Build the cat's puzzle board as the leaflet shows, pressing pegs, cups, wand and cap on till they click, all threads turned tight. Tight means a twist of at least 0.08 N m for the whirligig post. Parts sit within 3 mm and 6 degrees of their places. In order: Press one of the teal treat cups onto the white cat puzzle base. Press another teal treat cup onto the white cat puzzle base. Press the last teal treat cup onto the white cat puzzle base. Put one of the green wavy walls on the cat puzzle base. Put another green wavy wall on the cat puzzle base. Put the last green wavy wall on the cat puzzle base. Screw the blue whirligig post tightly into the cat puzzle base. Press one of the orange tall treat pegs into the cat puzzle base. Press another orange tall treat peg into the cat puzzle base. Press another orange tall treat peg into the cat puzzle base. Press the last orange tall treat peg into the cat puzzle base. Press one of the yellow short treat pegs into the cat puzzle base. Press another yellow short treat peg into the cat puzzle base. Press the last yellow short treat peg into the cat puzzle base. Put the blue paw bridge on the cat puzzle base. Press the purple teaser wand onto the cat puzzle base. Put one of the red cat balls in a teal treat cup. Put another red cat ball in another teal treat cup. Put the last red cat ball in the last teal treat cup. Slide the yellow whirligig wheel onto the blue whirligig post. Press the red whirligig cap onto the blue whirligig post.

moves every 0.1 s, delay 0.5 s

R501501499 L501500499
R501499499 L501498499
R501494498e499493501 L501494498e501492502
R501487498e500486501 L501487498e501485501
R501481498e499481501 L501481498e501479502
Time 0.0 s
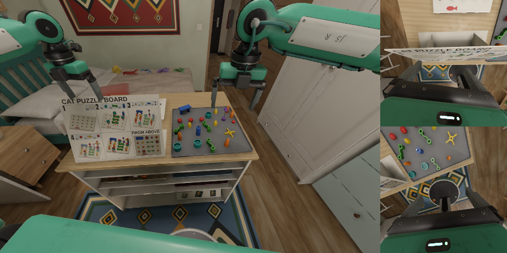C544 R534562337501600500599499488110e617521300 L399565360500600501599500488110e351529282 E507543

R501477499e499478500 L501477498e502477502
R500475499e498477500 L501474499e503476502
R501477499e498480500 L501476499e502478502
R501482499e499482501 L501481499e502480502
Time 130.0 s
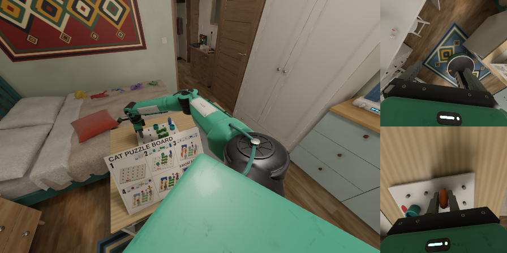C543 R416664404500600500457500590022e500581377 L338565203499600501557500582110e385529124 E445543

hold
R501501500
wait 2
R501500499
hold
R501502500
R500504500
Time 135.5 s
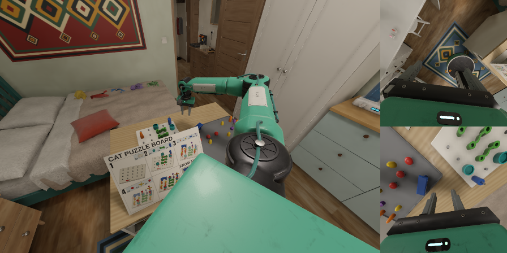C543 R500637429500600500400500509037e573563375 L337565203499600500557500582110e384529124 E445543

R562500508501468500500
R562501507501467500500
R560502506500467499500e519498485
R558503505500467499500e517501486
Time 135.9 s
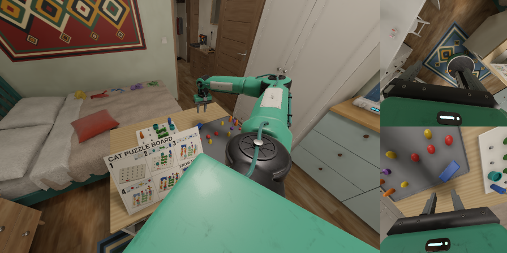C543 R527636434500600500406500466037e587561367 L337565203499600500557500582110e384529124 E445543

R556504505501466500500
R555506504501466500500
R552508502500466499500
R547514500500468499500
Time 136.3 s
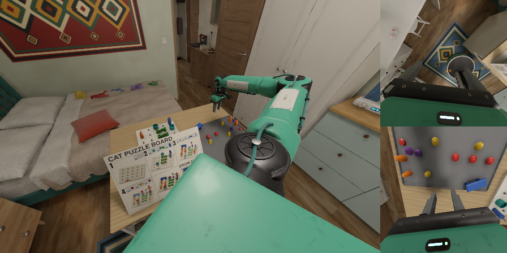C543 R554636438500600500434500425037e597559359 L337564204499600500557500582110e384529124 E445543

R542524500501472500500
R531530499501480500500
R516532499e494506507
R505527499e493506508
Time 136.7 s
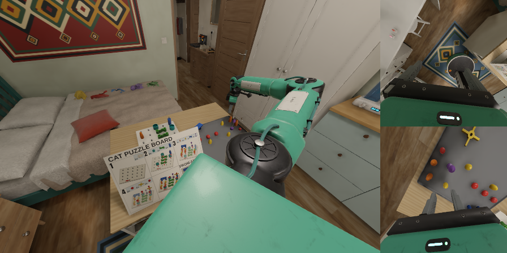C543 R578639440500600499480499402037e602559354 L337565204499600500557500582110e383529124 E445543

R500517499
R501508499
hold
hold
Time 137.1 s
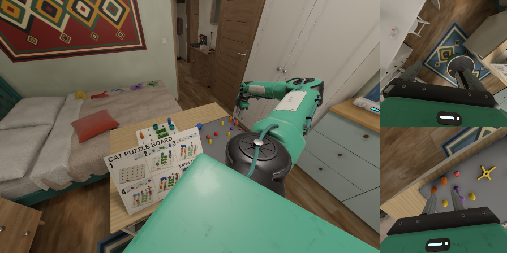C543 R591651440500600500509500400037e601559355 L337564204499600500557500582110e383529124 E445543

hold
R500501499
R500504498500495500500
R501508497500487500500
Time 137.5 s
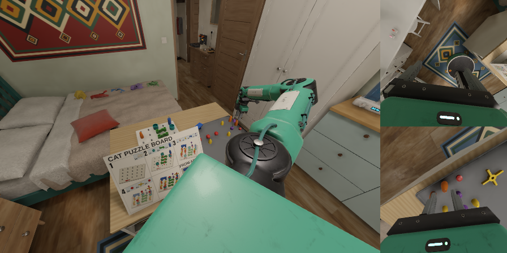C543 R592656440500600500509500400037e599560357 L337564204499600500557500582110e384529124 E445543

R501515497500485500500
R501524497500491500500
R501528498
R500527499
R500521499
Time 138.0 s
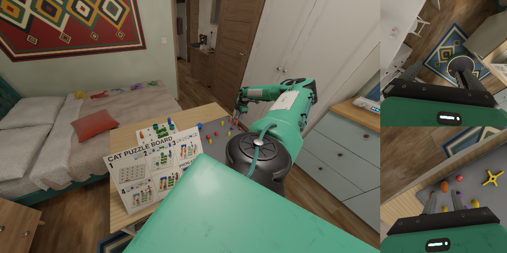C543 R592657440500600500515500401037e599560357 L337564204499600500557500582110e384529124 E445543

R500512499
R501505499501499500462
hold
R500500499500500500500
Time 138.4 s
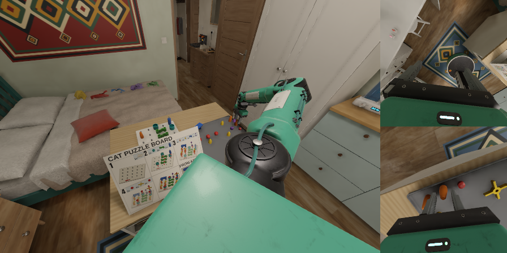C543 R592667439500600499526499403037e593562362 L337564204499600500557500582110e384529124 E445543

hold
R500501499
hold
hold
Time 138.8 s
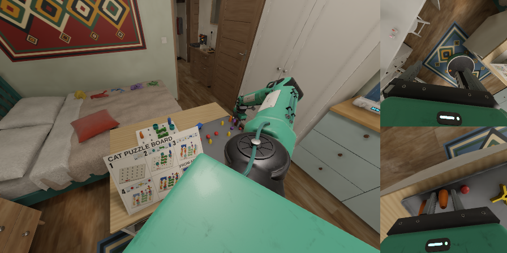C543 R592672439500600500527500404024e591563364 L337564204499600500557500582110e384529124 E445543

R500493499
R500485499
R501472499
R500462499
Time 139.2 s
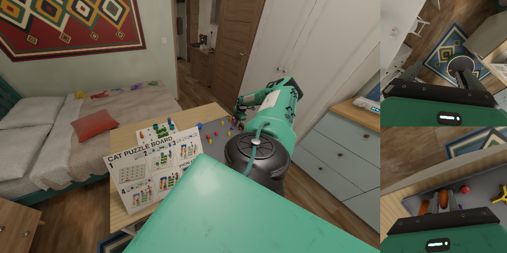C543 R592672439500600500527500404022e591563364 L337564204499600500557500582110e384529124 E445543

R496463503500499500500
R487470509500496500500
R469479512500490500500
R452487512500485500500
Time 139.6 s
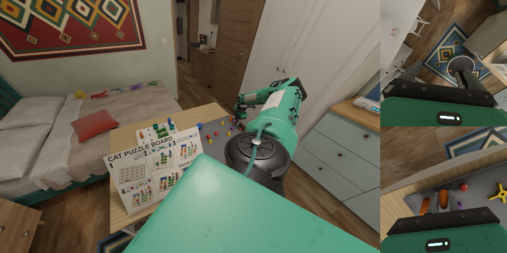C543 R592665439500600500527500404022e595561360 L337564203499600500557500582110e384529124 E445543

R444492507500483500500
R441496499500483500500
R441498492500485500500
R441499489500486500500
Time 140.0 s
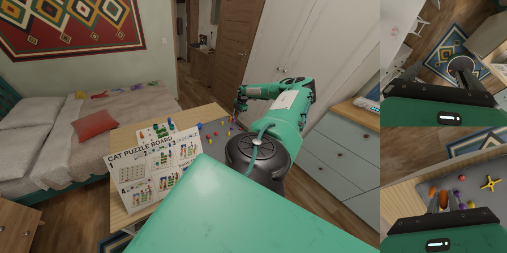C543 R585652443500600500534500406022e597560359 L337564204499600500557500582110e383529124 E445543

R441500486500486500500
R441501484500487500500
R441501482500488501500
R443501481500489501500
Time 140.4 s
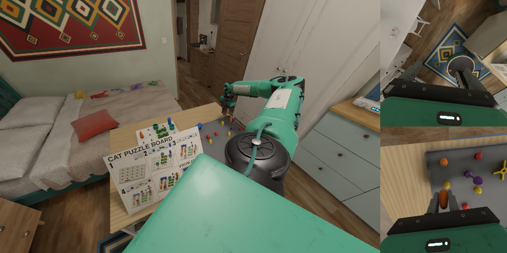C543 R559649444500600500556500417022e592561364 L337564204499600500557500582110e384529124 E445543

R444501480500490501500e479502513
R444502479500490500500e476502514
R443502478500490500500e473502515
R444503477500491500500
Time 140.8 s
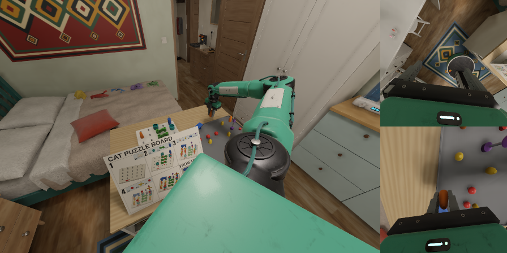C543 R533650437500600500572500430022e585562368 L337564203499600500557500582110e384529124 E445543

R444502477500491501500
R445503476500492501500
R445504475500492500500
R445505475500493500500
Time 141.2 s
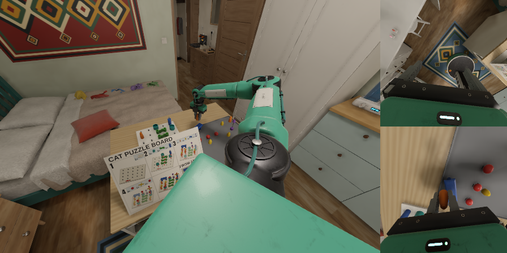C543 R508651429501600500582500443022e575564374 L337565203499600500557500582110e384529124 E445543

R446505475500493500500e459503510
R446505474500494501500
R446506474500495501500
R448508474500495500500
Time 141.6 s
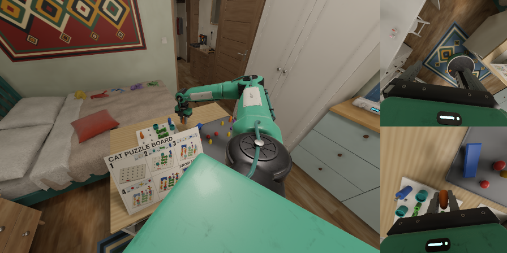C543 R483652419500600500589500454022e561566379 L337565203499600500557500582110e384529124 E445543

R449511474500496500500
R453513476
R463514481
R475514487
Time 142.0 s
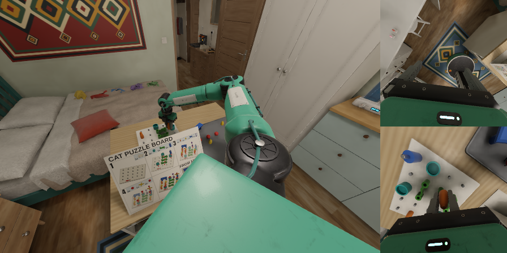C543 R458654408500600500592500462022e543569383 L337565203499600500557500582110e384529124 E445543

R487512493
R496508497
R500504499
hold
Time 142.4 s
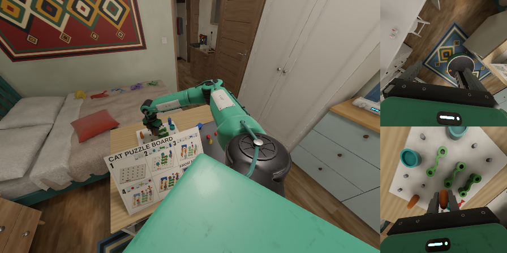C543 R438660398501600500594499465022e524573383 L338565203499600500557500582110e385529124 E445543

hold
R500503500
R500506501
R500506501e495500499
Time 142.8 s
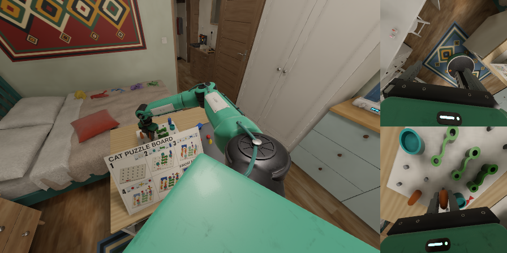C543 R434663396500600500594500465022e520575382 L338565203499600500557500582110e384529124 E445543

Re494497500
R501501499
R501501499
hold
hold
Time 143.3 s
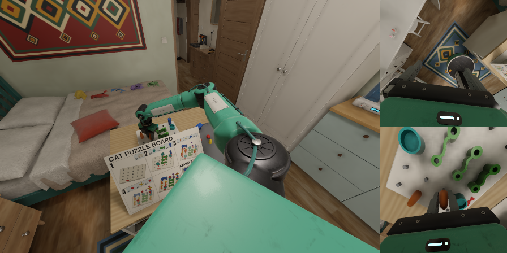C543 R434665397500600500594500465022e519576382 L338565203499600501557500582110e384529124 E445543

hold
R502502500
R502503500
R502504501
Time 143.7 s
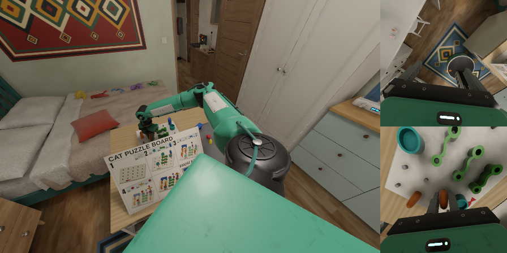C543 R434666397500600500594500465022e518575382 L338565203499600500557500582110e384529124 E445543

R501505500
R501506499
R501507500
R501506500
hold
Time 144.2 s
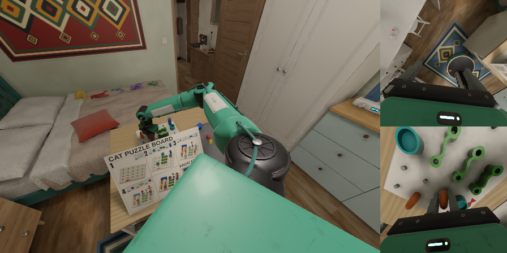C543 R434667397500600500594500465022e518575382 L338565203499600501557500582110e384529124 E445543

hold
R501507500
R501511500
R501513500
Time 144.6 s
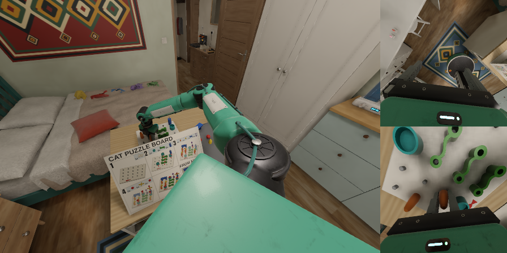C543 R434668397500600500594500465022e518576382 L338565203499600501557500582110e384529124 E445543

R501515500
hold
hold
hold
R502507500
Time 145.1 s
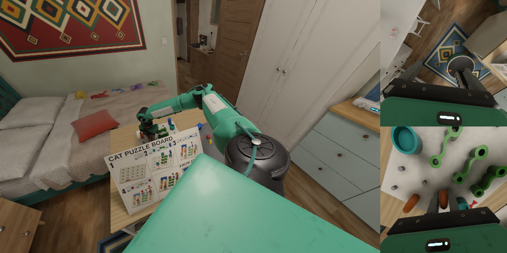C543 R434669398500600500594500465022e517577382 L337565203499600501557500582110e384529124 E445543

R502504500
R501501500
R501499500
hold
